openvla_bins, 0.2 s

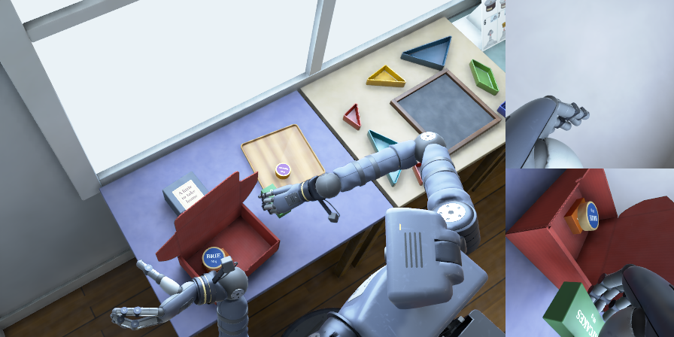R 76 103 1640, -30 -5 95, -84 48 -24, 43, tips 15 17 124, 21 75 125, 4 75 125, -13 70 122, -28 90 109. L -252 247 1065, -93 -37 -2, 26 -71 66, 96, tips 15 12 123, 21 -106 124, 4 -106 125, -13 -107 122, -28 -104 102. Base. Camera 1603, 3 -49 -87

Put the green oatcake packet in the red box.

106 150 108 128 125 119 74 128 128 128 128 128 128 128 128 128 128 128 128 128 128 128 128 128 128 128 128 128 255 128 128 128 128 128 128 128 128 128 128 128 128 128 128 128 128 128 128
